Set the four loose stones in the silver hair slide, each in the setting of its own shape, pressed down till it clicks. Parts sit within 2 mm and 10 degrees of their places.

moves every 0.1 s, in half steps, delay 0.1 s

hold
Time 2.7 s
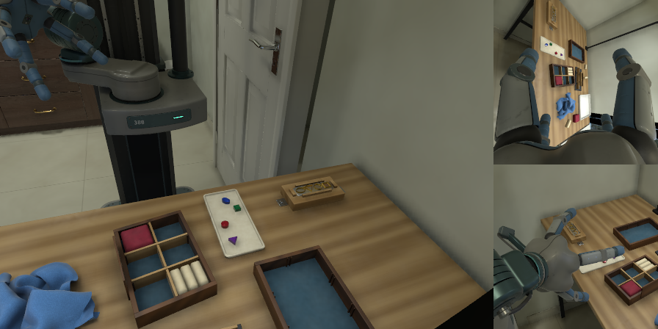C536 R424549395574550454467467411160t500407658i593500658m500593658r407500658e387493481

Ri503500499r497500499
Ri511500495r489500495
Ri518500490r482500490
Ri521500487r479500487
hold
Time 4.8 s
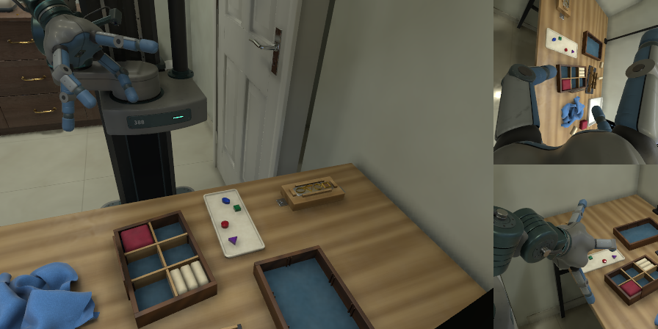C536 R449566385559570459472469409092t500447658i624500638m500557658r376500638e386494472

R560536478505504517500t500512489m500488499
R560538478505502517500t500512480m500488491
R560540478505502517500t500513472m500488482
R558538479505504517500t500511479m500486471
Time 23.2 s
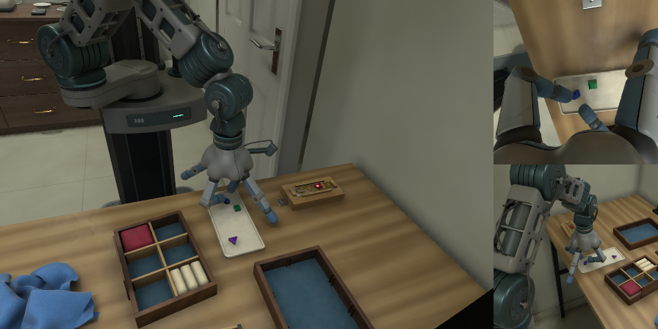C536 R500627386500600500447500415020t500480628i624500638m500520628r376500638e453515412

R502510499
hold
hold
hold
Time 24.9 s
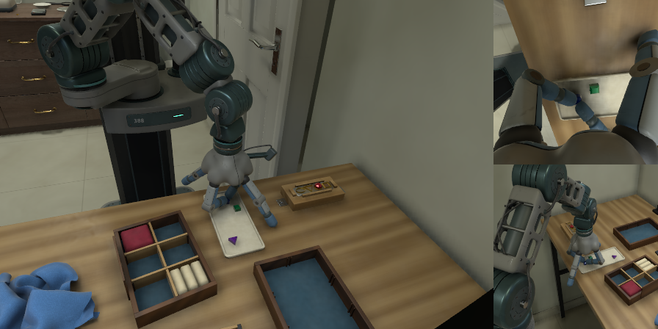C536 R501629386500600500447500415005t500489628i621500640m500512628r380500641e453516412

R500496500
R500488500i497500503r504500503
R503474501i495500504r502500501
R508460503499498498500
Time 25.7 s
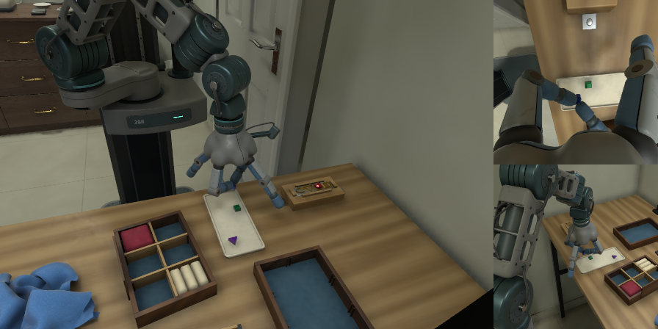C536 R506615387513599493455500411005t500489628i616500645m500512628r384500644e445510419

R543464509476472465500
R552472510477466469500
R562476512479462478500
R571480512482456493500
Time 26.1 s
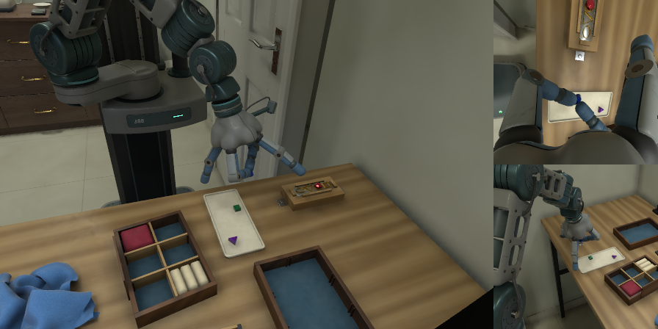C536 R517609389537591483476492403005t500489628i616500645m500512628r384500644e440507424

R577488512485454505500
R577496510489456514500
R569502509495460522500
R560508506502466534500
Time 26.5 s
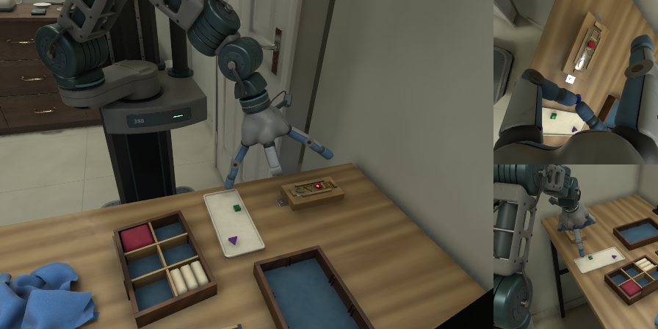C536 R533607391534593488510483402005t500489628i616500645m500512628r384500644e452510421

R551512506507474541500
R544514505510478542500
R535518504509482535500
R528526503508488527500
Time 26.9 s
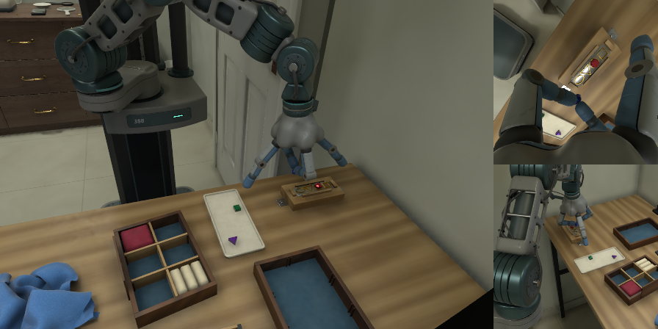C536 R542610392507600498530496405005t500489628i616500645m500512628r384500644e474519415

R519528504505494515500
R512522501501498506500
R504512500
R500506500
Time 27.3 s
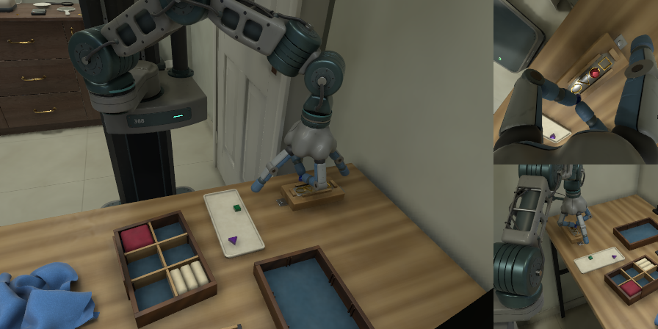C536 R545615393500600500533500406005t500489628i616500645m500512628r384500644e481523414

hold
hold
hold
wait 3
R500512500500498500500
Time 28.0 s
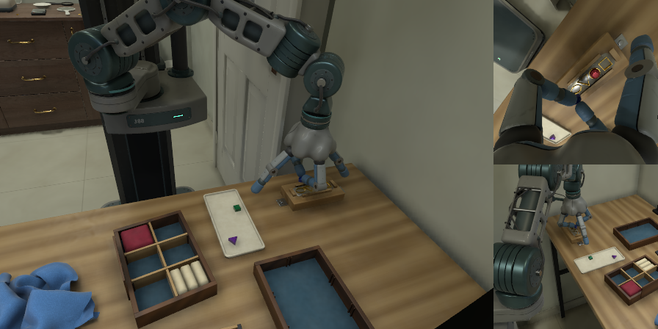C536 R545615393500600500533500406005t500489628i616500645m500512628r384500644e481523414

R500522500
R502526499503498501500
R502524499e504520494
R499520498
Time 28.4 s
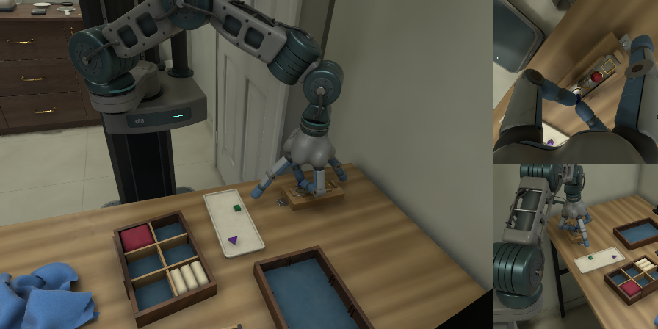C536 R545620393499600501534501406005t500489628i616500645m500512628r384500644e482526413

R498514501
R500510500499500498500
R500508500
hold
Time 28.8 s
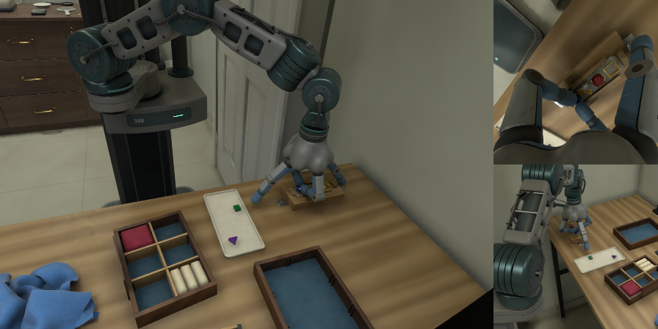C536 R545623393500600500534500406005t500489628i616500645m500512628r384500644e482528413

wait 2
R500504500t500503498m500495497
R500510500t500505495i497500502m500491492r502500502
R500516500t500508492i493500505m500487488r504500503
R500524500i493500505r506500504
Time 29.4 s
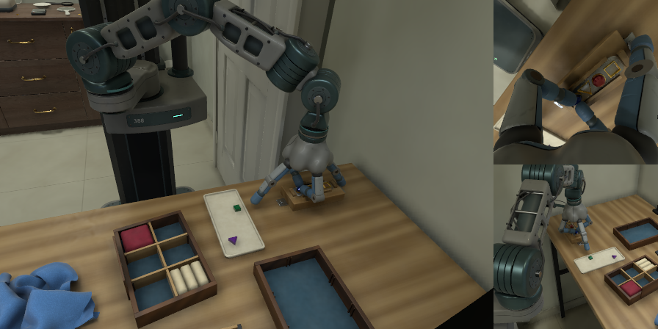C536 R545623393501600500534500406005t500488627i614500646m500512627r386500646e483528413

R498530501t500508494i493500505r507500505
R498536501t500509494r507500505
R497538499m500487491r507500504
R497540499t500508495r507500504
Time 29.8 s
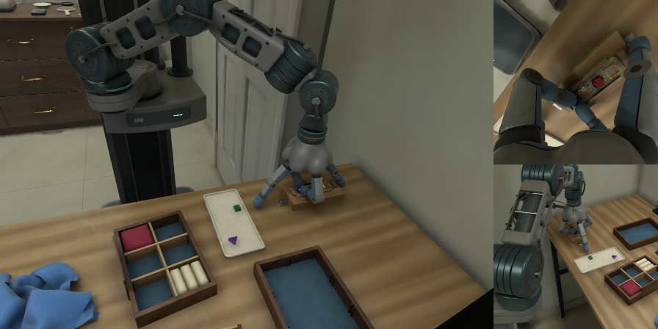C536 R545624393502600500534499406005t500488625i614500646m500513625r392500651e483528413

R497540499t500508496m500487492r507500504
R497538499r507500504
R497524499
R497510499
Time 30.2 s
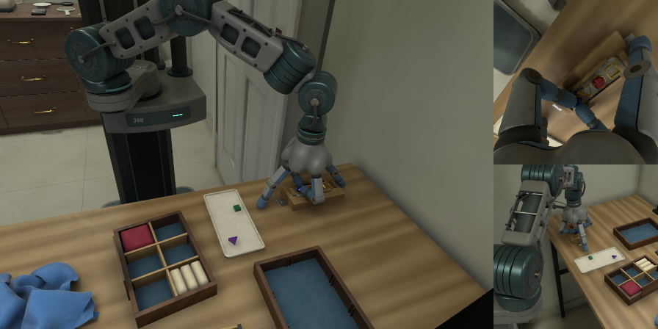C536 R545624393502600500534499406005t500488624i615500646m500513624r400500655e482528413

R497502499
R497498499
R498496501
R497494499t500509492i493500505m500487488
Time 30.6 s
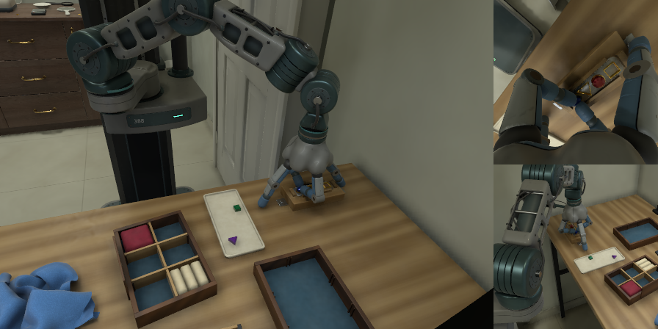C536 R545623393501600500535500406004t500489628i613500647m500512628r402500656e483527413

R497494499
hold
Ri493500505m500487487
hold
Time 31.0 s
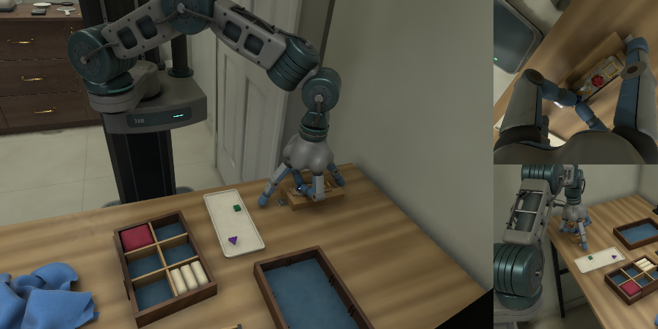C536 R545622393500600500535500406004t500489627i612500648m500512628r402500656e483527413

Ri494500504
Ri497500502
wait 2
R497504499t500504496i498500501m500493494
Rt500500501i499500500m500499500
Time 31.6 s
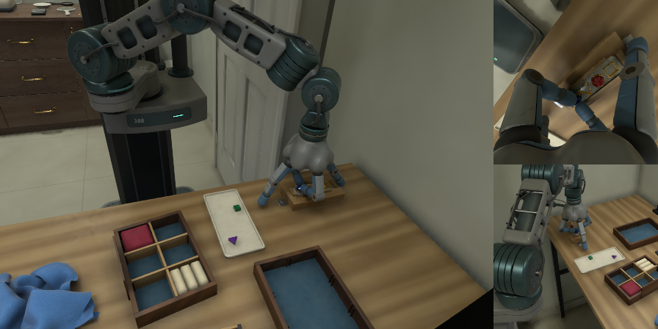C536 R545622393500600500534500406004t500489627i613500647m500512628r402500656e482527413

R497504499t500498500m500502500
Rt500495500m500505500
Rt500492500i500500501m500508500r493500496
Ri503500498r485500491
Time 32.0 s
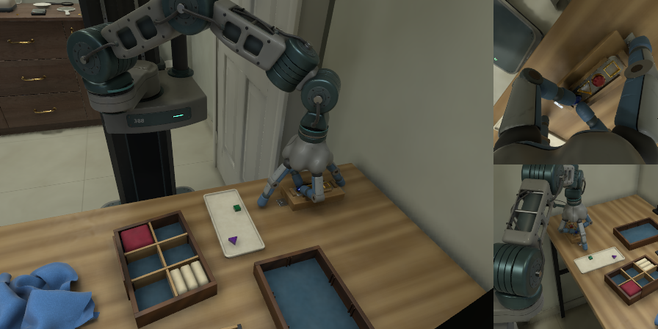C536 R545623393500600501534500406013t500484628i615500646m500516628r401500656e482527413

Rt500496500i505500496r482500488
Ri506500495r486500491
R501498502i507500494r488500491
R500488500r492500494
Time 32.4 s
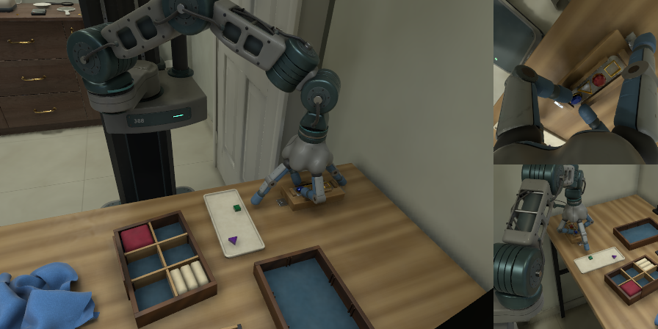C536 R545623393500600500534500406021t500480628i622500640m500520628r382500643e483527413

R497474499r493500494
R488460497496502491500
R477452493494504481500
R465454489490508467500
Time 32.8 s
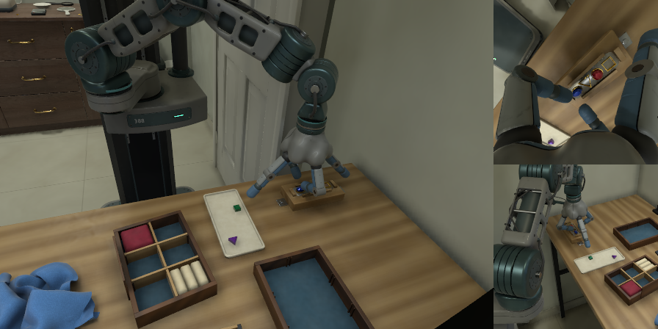C536 R542614392510599497532494406021t500480628i624500639m500520628r377500638e475521415

R458462488485512456500
R443468486485518456500
R428472481490522463500e386460529
R416488474498526481500e410472518
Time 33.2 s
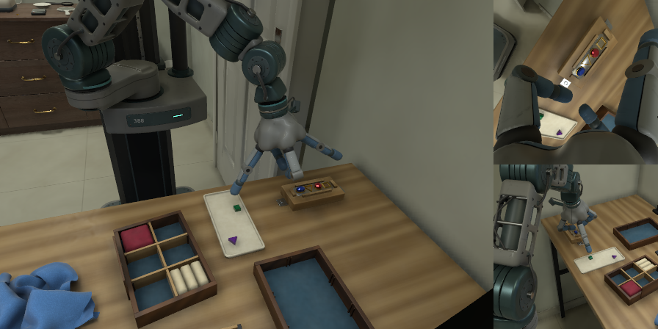C536 R531608388535593485517478404021t500480628i624500638m500520628r376500638e451511420

R408502471506530499500e438486508
R423514471514528522500e485496487
R441524476521522537500e524514470
R461532482525514541500e547526457
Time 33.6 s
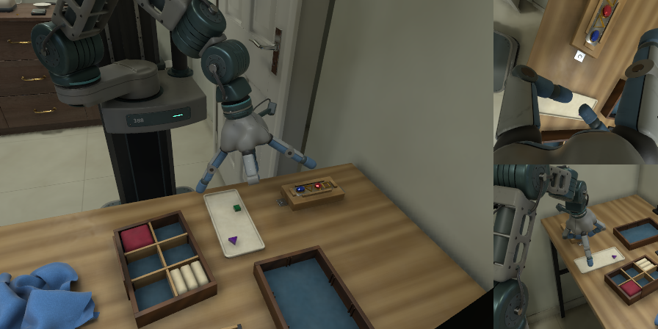C536 R515610383521597488500487401021t500480628i624500638m500520628r376500638e446510419

R468536486523510538500
R475544489517508528500
R483548492510504517500
R489538496503502507500
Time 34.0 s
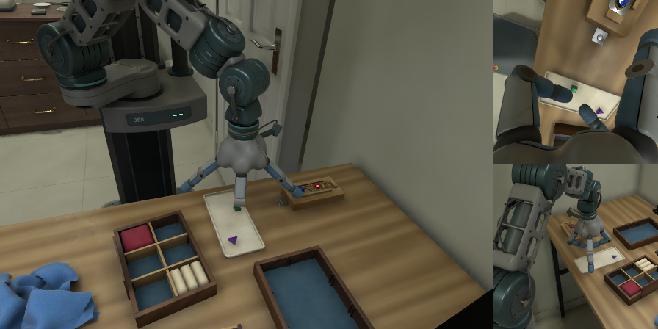C536 R508620381500600500495500400021t500480628i624500638m500520628r376500638e455516411

R495522498
R498510501
hold
hold
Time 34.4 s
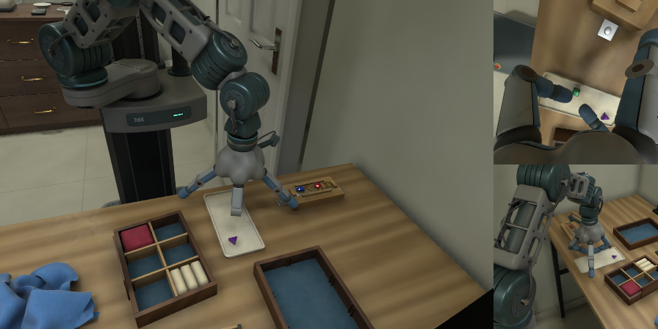C536 R508623381500600500495500400021t500480628i624500638m500520628r376500638e456517410

hold
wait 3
R499510498e498514501
R497522499
R497526499
